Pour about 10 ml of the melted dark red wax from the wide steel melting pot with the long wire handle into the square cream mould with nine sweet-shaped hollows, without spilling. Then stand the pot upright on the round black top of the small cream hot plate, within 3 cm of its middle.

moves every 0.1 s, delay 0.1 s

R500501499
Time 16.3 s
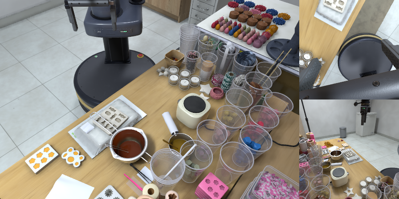C549 R456594407500600499400500497110e448508485

R501503495500499500500
R502506488499497500500
R503511477498495500500
R505516467498492500491
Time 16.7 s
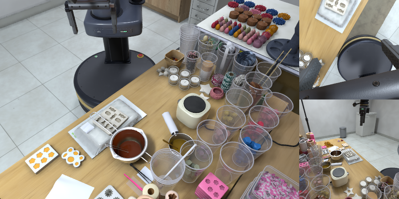C549 R457597400500600497400500491106e449510481

R507521459497488499500
R507525456496485499487
R507529457495484499500
R507531460494484498484
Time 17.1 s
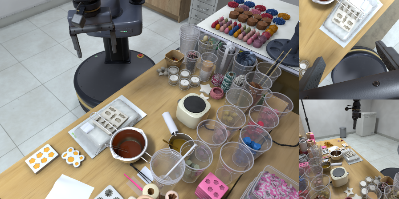C549 R460606383502600493404500472089e451519465

R506533463494484497500
R506535466495483497488
R506539470495483498500
R505543473495483497500
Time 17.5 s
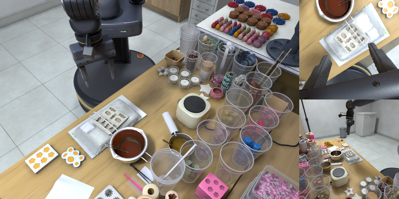C549 R463624367509599486416500446068e451530452

R504545477496484497500
R504547481496485497500
R503547487496487497500
R502545492497490497497
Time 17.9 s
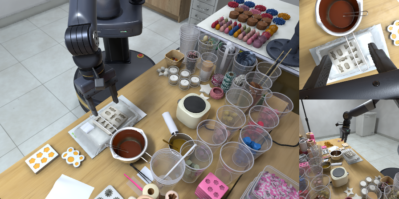C549 R465642361516597484429500430068e450542442

R501537495498493498497
R501527497499495499500
R500515499499497499500
hold
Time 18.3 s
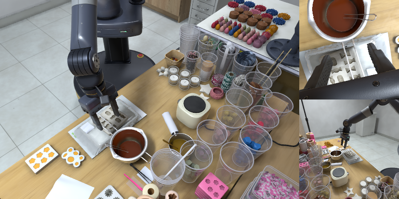C549 R465654359520597483435500424065e450549437

hold
R500501499
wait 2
R500502498
hold
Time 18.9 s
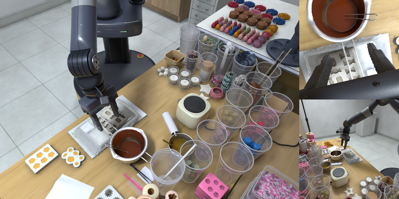C549 R465654359520597483435500424065e450549437

R500502499
hold
hold
R501508500
R501514500500500500492
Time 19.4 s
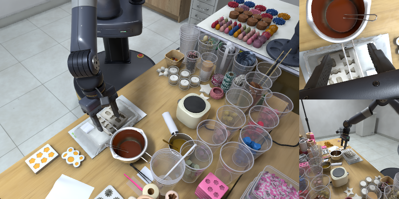C549 R465655359520597483435500424065e450550437

R502518499
R503519498500500500488
R503519497
R503517497
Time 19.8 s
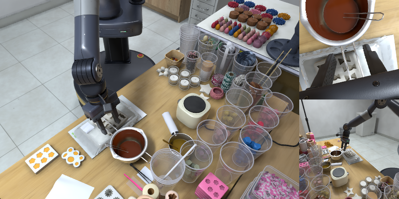C549 R467664359520597483435500424050e451555434

R503515497
R502512497
R501507498
hold
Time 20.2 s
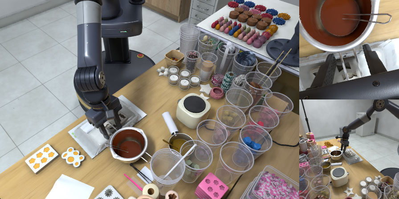C549 R467668358520597483435500424050e451559433

hold
R499501500500500500460
R499502500500500500460
R500501499500500500460
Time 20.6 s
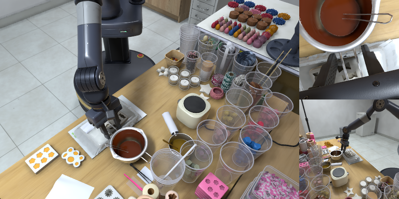C549 R467668358520597483435500424036e451559433

R500501499501500500464
hold
hold
R500499500
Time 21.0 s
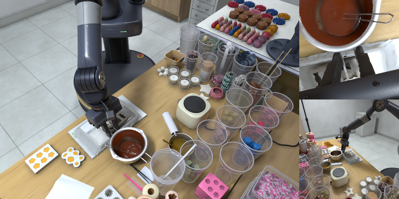C549 R467668358520597483435500424028e451559433

R500495499
R500488498
R500483499
R500480499
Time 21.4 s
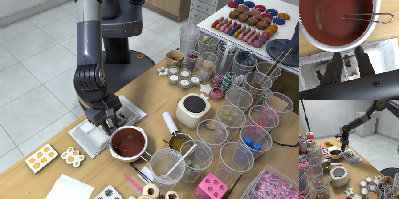C549 R467663358519597484435500424028e451556434

R500480499
R499482499
R499486499499500499500
R500492499
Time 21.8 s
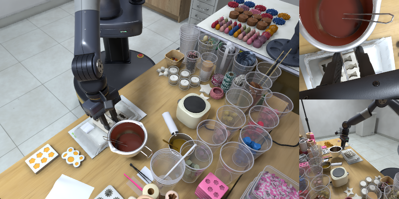C549 R467655358520597483435500424028e451551436

hold
hold
hold
R500499502501501498500
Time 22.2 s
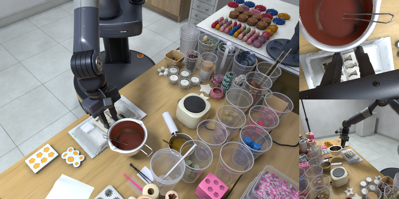C549 R468654358520597483435500424028e451550437

R500498506503502497500
R501497512506504495500
R502496517508507492500
R501495522509510490500
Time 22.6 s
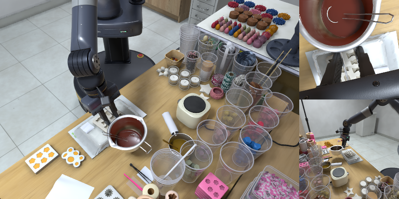C549 R468652363526596489430511429028e449548438

R501494526510511489500
R501495528510511488500
R501496528509512488500
R501499527509512488500
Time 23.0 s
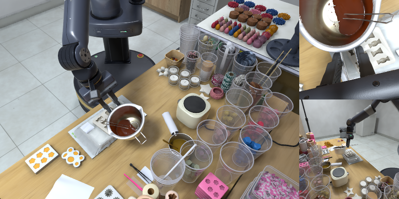C549 R469650377543590497423536448028e445543441

R501500526508511488500
R499502525507511487500
R499502524507511486500
R499503522507511486500
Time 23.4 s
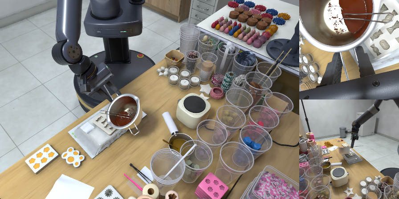C549 R469650387558581498424554464028e439540443

R498504521506510486500
R497504517505508486500
R497504512505506486500
R497504508505504488500
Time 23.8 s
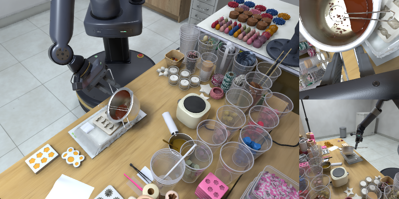C549 R468652395574568496433571478028e433542443

R497503505504503489500
R497502501502502491500
R497501499502500493500
R498501499501500494500
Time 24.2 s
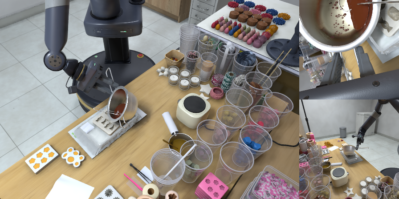C549 R467652396582557497443581484028e428547440

R499501499501500495500
hold
hold
hold
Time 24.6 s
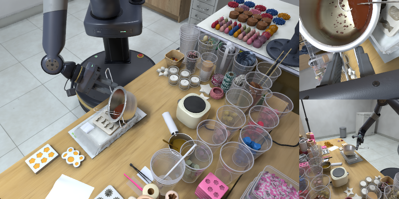C549 R466652396584554497447583484028e427549439

hold
hold
hold
hold
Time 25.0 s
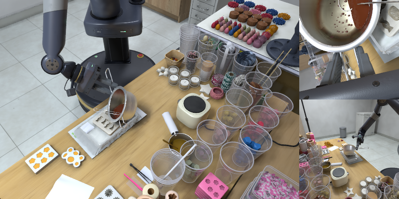C549 R466652396584554497446583484028e427549439

hold
hold
hold
hold
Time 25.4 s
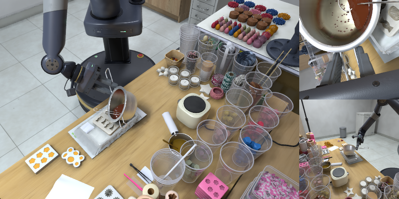C549 R466652396584554497446583484028e427549439

hold
hold
hold
hold
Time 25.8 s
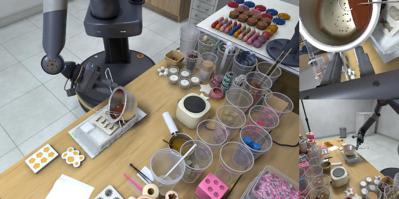C549 R466652396584554497446583484028e427549439

hold
hold
hold
hold
